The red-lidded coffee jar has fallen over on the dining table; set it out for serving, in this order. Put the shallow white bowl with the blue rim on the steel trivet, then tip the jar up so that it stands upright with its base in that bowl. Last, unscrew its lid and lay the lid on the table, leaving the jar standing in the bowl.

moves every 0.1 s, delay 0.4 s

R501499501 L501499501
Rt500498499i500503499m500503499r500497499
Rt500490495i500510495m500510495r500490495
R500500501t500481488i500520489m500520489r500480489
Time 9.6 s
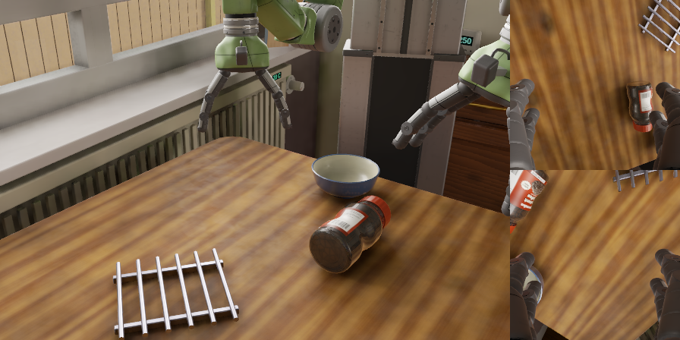C526 R494587481502599486400502495126t518426647i518574647m482574647r482426647e530559547 L560570396469595501435478573126t518574647i518426647m482426647r482574647e605527467

Rt500477483i500524484m500524484r500476484
Rt500481485i500520486m500520486r500480486
Rt500490491
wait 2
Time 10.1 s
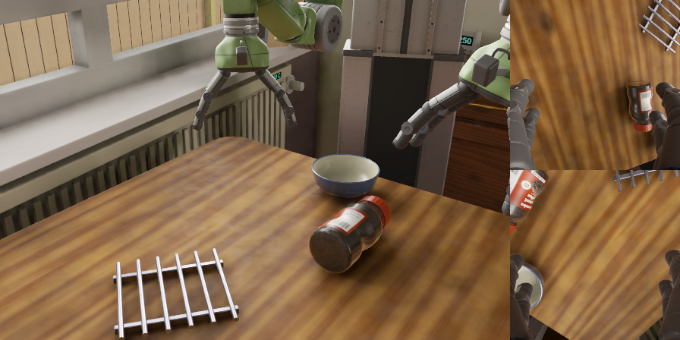C526 R494587481502599486400502495126t518409636i518591638m482591638r482409638e530559547 L560570396469595501435478573126t518574647i518426647m482426647r482574647e605527467

Rt500501500
R504500500500497501500t500506505i500493504m500493504r500507504
R507502500501494502500t500508506i500492505m500492505r500508505
R513505500501489503500t500506504i500490507m500490507r500510507
R518506499502485504500t500502502i500499500m500499500r500501500
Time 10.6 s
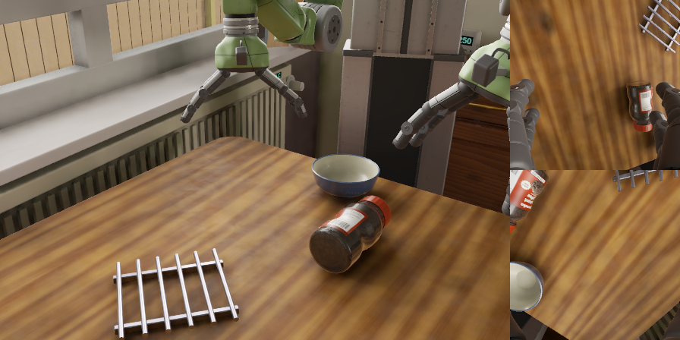C526 R494587481502599486400502495126t518399627i518602629m482602629r482398629e530559547 L560570396469595501435478573126t518574647i518426647m482426647r482574647e605527467

R521507499502482505500t500504504i500496502m500496502r500504502
R521508500503481506500t500503503
R522508502503481506500t500506503i500492504m500492504r500508504
R522508503502481505500t500518509i500472512m500472512r500528512
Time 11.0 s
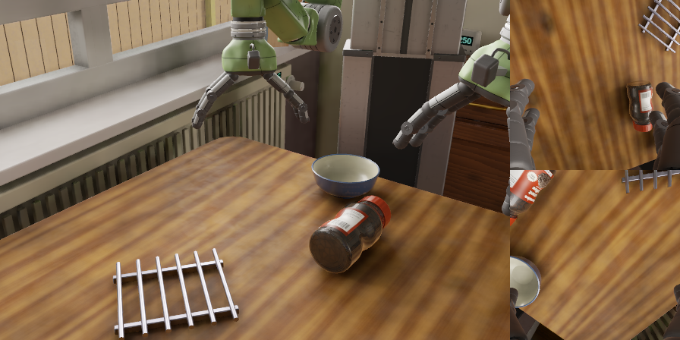C526 R498589480501599487401499483126t518406633i518593635m482593635r482407635e531559549 L560570396469595501435478573126t518574647i518426647m482426647r482574647e605527467

R522508505502481505500t500500501i500500501m500500501r500500501
R521507506502481505500t500496498i500506497m500506497r500494497
R521507507503481505500
R520507508503481505500
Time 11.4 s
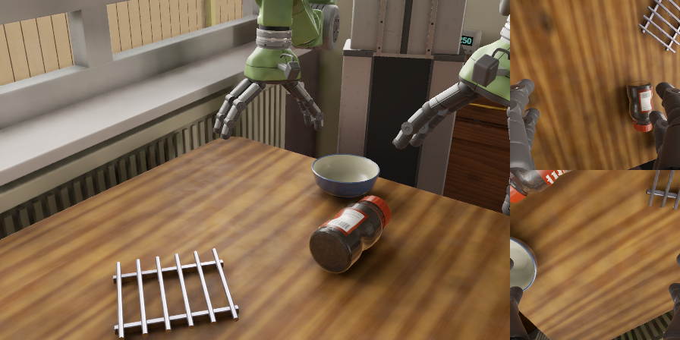C526 R506592480495599491410492457126t518411636i518588637m482588637r482412637e531560553 L560570396469595501435478573126t518574647i518426647m482426647r482574647e605527467

R520507509502482505500
R520507511502482505500
R520507512503481505500
R519506512503481505500
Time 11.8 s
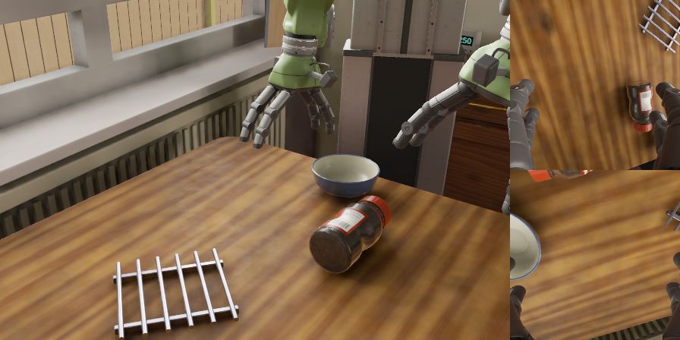C526 R515595482489599493427487433126t518411636i518589637m482589637r482411637e530560558 L560570396469595501435478573126t518574647i518426647m482426647r482574647e605527467

R519506513503481505500
R519506513503481505500
R518506514503481505500
R518506514502481505500
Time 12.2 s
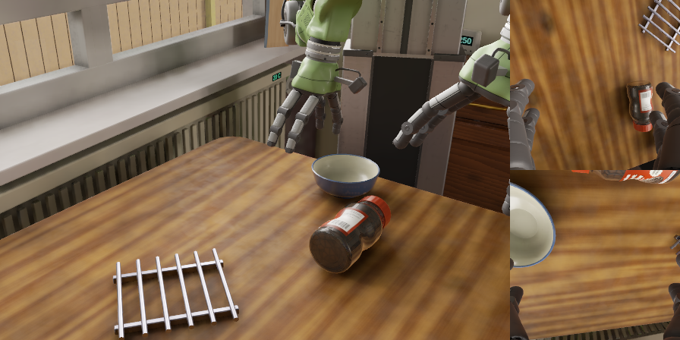C526 R523598487483598493449485416126t518410636i518590636m482590636r482410636e527560564 L560570396469595501435478573126t518574647i518426647m482426647r482574647e605527467

R518506515502482505500
R517505515503482505500e482493501 Le500501499
R517505515503481505500
R517505516503481505500
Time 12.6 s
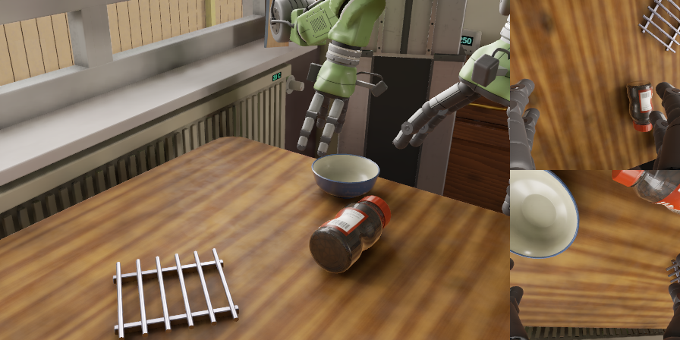C526 R530601492477597491475486404126t518410636i518590636m482590636r482410636e521559567 L560570396469595501435478573126t518574647i518426647m482426647r482574647e605527467

R517505517503481505500
R516505517503481505500
R516505517503481505500
R516505516503482505500
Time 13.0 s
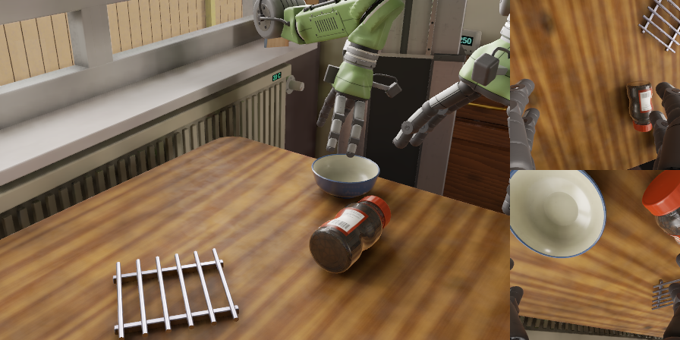C526 R538603498472595487507489401126t518410636i518590636m482590636r482410636e511556567 L560570396469595501435478573126t518574647i518426647m482426647r482574647e605527467

R516504516503482505500
R515504516503483505500
R511503512502487503500
R507502507501492502500
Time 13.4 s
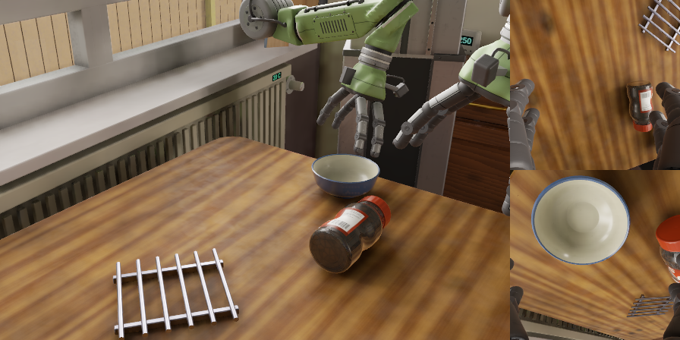C526 R544605504469594483531494405126t518410636i518590636m482590636r482410636e505556564 L560570396469595501435478573126t518574647i518426647m482426647r482574647e605527467

R504501504501496501500
hold
hold
hold
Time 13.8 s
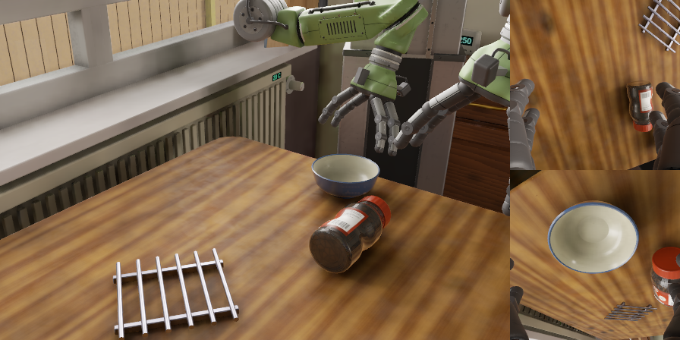C526 R549607509467592479551499414126t518410636i518590636m482590636r482410636e502555558 L560570396469595501435478573126t518574647i518426647m482426647r482574647e605527467

hold
hold
R501499502
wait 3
R500501503500497500500
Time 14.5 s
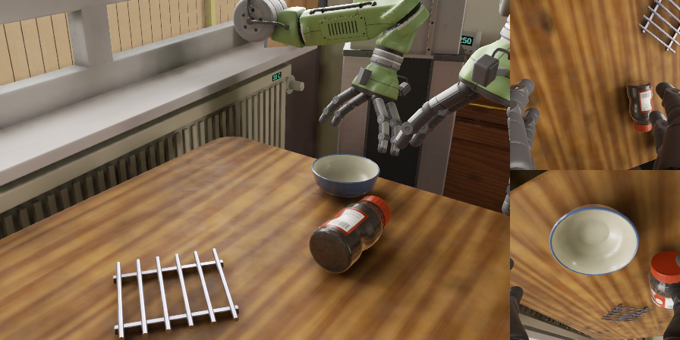C526 R550607510467592479553500415126t518410636i518590636m482590636r482410636e502555557 L560570396469595501435478573126t518574647i518426647m482426647r482574647e605527467

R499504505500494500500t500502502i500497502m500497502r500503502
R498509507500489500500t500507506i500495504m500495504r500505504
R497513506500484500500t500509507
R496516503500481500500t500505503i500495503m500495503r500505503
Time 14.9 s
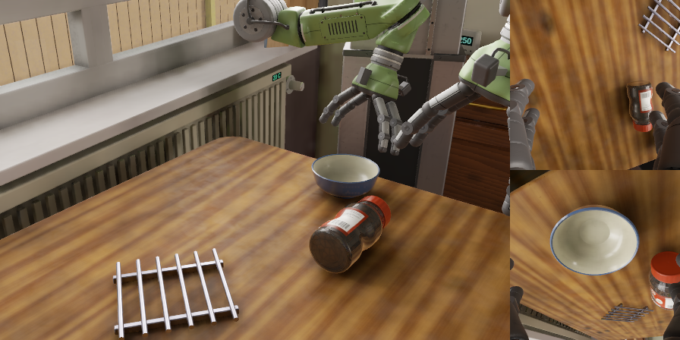C526 R550607510467592479554500416126t518410636i518590636m482590636r482410636e501555557 L560570396469595501435478573126t518574647i518426647m482426647r482574647e605527467

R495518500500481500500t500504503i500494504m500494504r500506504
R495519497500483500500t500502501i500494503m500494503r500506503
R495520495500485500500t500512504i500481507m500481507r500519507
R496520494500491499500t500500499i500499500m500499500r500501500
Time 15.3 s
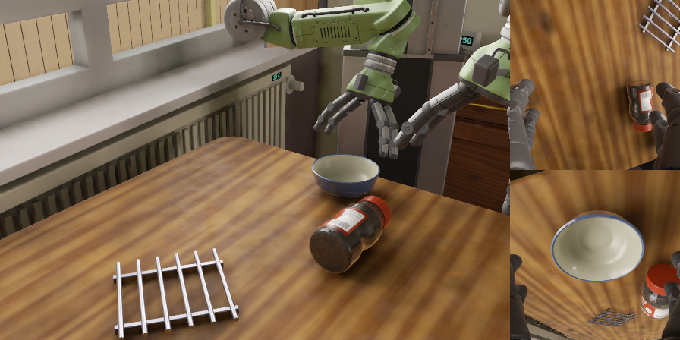C526 R549611512471592473568500427126t518417642i518586639m482586639r482414639e496555557 L560570396469595501435478573126t518574647i518426647m482426647r482574647e605527467

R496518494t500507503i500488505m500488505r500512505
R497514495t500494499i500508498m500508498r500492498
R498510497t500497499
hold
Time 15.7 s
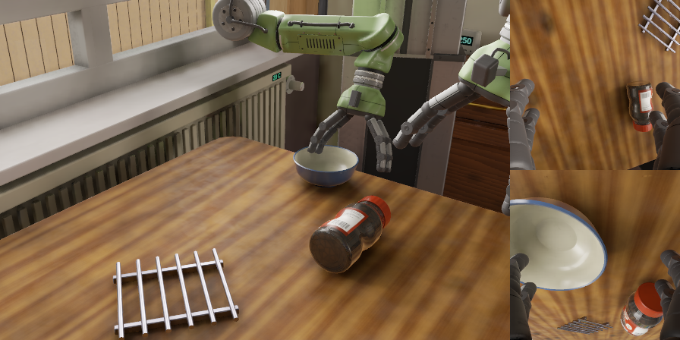C526 R547621510478592468584500445126t518425645i518573645m482573645r482427645e490555560 L560570396469595501435478573126t518574647i518426647m482426647r482574647e605527467

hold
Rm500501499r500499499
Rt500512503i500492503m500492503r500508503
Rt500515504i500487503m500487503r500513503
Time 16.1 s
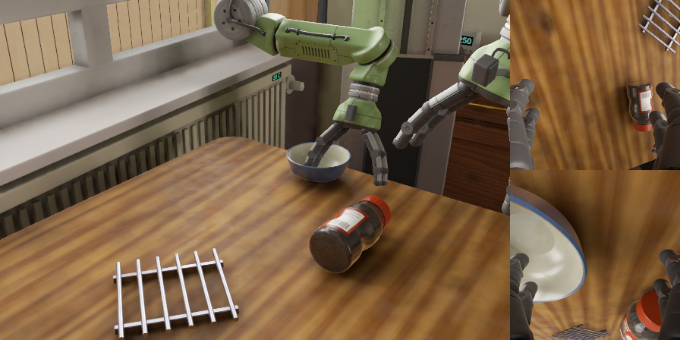C526 R545626508479592468584500445126t518420643i518579644m482579644r482421644e491555563 L560570396469595501435478573126t518574647i518426647m482426647r482574647e605527467

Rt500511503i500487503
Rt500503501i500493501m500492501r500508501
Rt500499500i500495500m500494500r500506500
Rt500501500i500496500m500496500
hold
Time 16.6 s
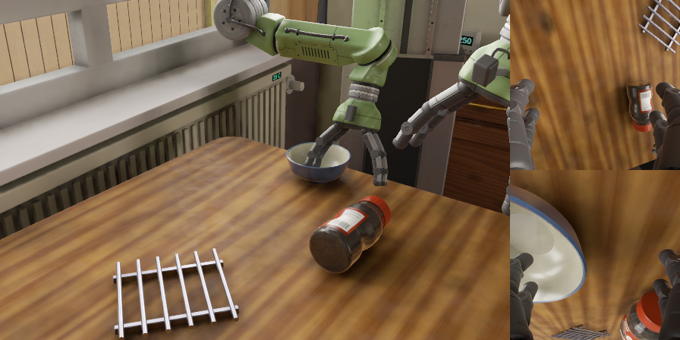C526 R546625508479592468584500445123t518432646i518571646m482571646r482429646e491555563 L560570396469595501435478573126t518574647i518426647m482426647r482574647e605527467

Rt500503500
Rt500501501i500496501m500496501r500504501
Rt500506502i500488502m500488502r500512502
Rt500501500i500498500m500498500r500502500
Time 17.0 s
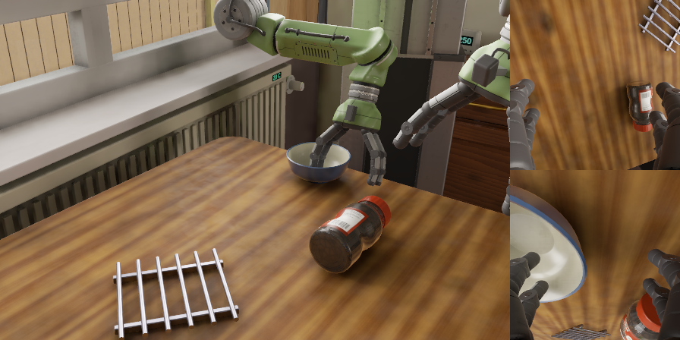C526 R546625508479592468584500445114t518433647i518564647m482564647r482437646e491555563 L560570396469595501435478573126t518574647i518426647m482426647r482574647e605527467

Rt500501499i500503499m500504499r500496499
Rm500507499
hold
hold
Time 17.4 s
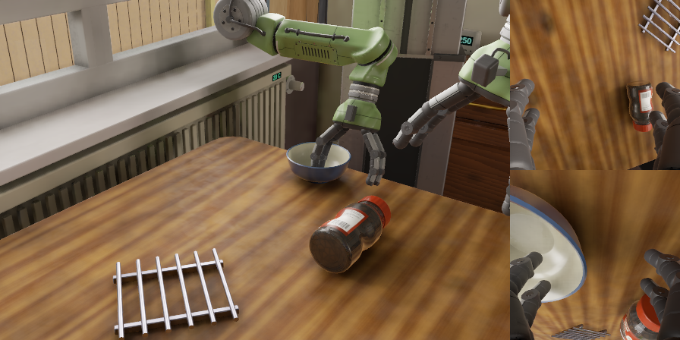C526 R546625508479592468584500445108t518436648i518560647m482560647r482440647e491555563 L560570396469595501435478573126t518574647i518426647m482426647r482574647e605527467

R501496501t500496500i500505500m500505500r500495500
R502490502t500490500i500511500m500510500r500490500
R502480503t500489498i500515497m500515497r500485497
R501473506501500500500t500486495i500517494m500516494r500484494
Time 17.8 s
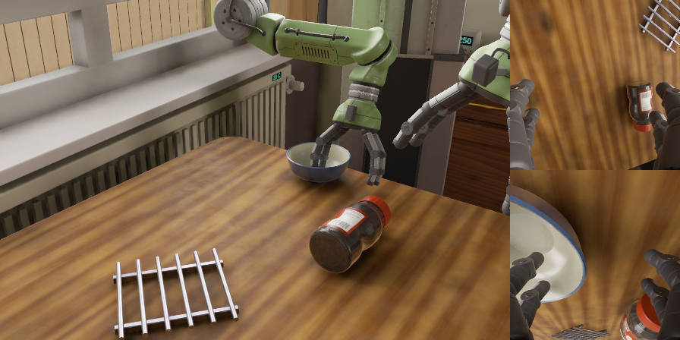C526 R546625508479592468584500445109t518437647i518562647m482563647r482437646e491555563 L560570396469595501435478573126t518574647i518426647m482426647r482574647e605527467

R498470511502500499500t500485493i500513493m500513493r500487493e491496501
R493473517503500498500i500509495e484494502
R487483524504499498500 Le500498500
R482493528504499498500t500499499r500498499
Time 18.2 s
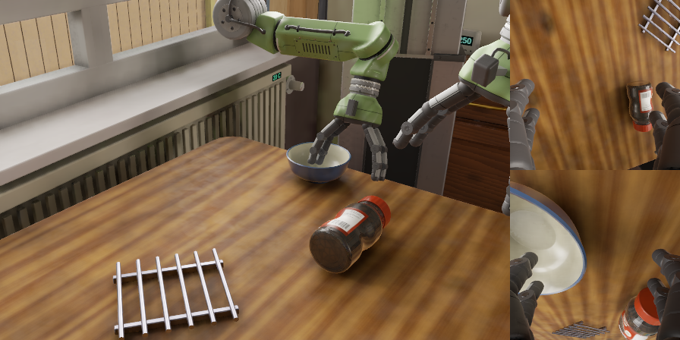C526 R546620509479592468584500445126t518427646i518575645m482575646r482425645e490554562 L560570396469595501435478573126t518574647i518426647m482426647r482574647e605527467

R480500529504500498500
R481502526504500498500
R486502519503500498500
R492501513502500499500
